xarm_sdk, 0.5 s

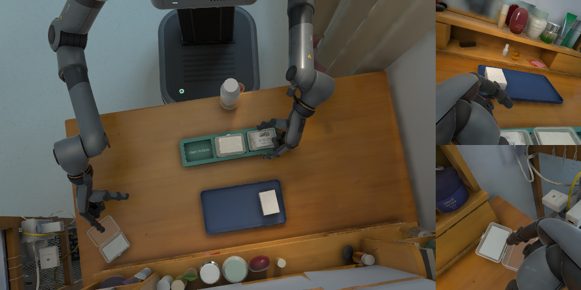R 643 -288 95, 35 69 -64, 66 -66 -35, 70, tips 17 -12 122, 29 105 124, 6 44 75, -13 40 66. L 465 151 59, 12 -80 -59, -98 -18 5, 46, tips 17 -4 124, 27 -89 125, 6 -44 75, -13 -40 67. Base. Camera 688 4 1449, -16 1 -99, 5 100 0
right.set_servo_cartesian([643.1, -288.4, 95.2, -151.0, -43.4, 24.0])
right.set_gripper_position(620)
right.move_thumb(17.0, -12.1, 122.1)
right.move_index(28.9, 104.9, 123.9)
right.move_middle(5.6, 43.9, 74.6)
right.move_ring(-13.1, 40.1, 66.3)
left.set_servo_cartesian([464.7, 151.4, 59.4, 175.0, -53.4, -75.4])
left.set_gripper_position(405)
left.move_thumb(16.7, -3.8, 123.8)
left.move_index(27.4, -88.5, 125.1)
left.move_middle(5.6, -43.6, 74.8)
left.move_ring(-13.1, -40.3, 66.5)
base.move(0.0, 0.0, 0.0)

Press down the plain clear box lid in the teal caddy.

right.set_servo_cartesian([643.4, -288.7, 94.7, -150.9, -43.3, 24.0])
right.set_gripper_position(622)
right.move_thumb(17.0, -12.3, 122.7)
right.move_index(29.3, 105.8, 123.8)
right.move_middle(5.6, 44.5, 73.8)
right.move_ring(-13.2, 40.1, 66.4)
left.set_servo_cartesian([501.4, 90.2, 59.0, 187.4, -46.8, -87.7])
left.set_gripper_position(409)
left.move_thumb(16.7, -3.9, 123.9)
left.move_index(27.5, -88.7, 125.0)
left.move_middle(5.6, -43.4, 74.5)
left.move_ring(-13.2, -40.3, 66.7)
